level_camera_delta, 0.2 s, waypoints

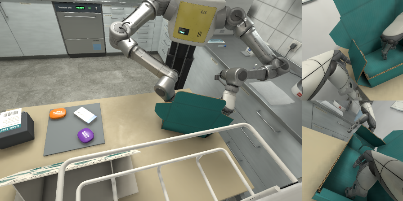R 226 669 525, 1 100 0, 96 -1 -27, 46, tips 12 8 133, 16 93 135, 7 47 80, -11 44 71. L 418 619 525, -18 98 0, 12 2 99, 72, tips 9 10 133, 17 -109 135, 7 -47 80, -11 -43 71. Base. Camera 686, 9 72 69, 99 -12 0

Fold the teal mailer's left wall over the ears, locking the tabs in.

R498520500501500501501t501505501i499508499m500500499r500500499 L475480505483500481502t500500500i501493498m500500500r500500499 B500500500
